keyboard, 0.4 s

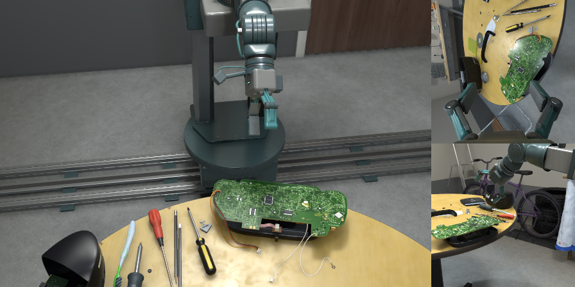R 96 735 835, 3 66 -75, -25 73 64, 96. Camera 937, 0 68 74, 100 1 0

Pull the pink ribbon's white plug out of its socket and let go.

> d11 f9 s27 i1 q10 j13 x40
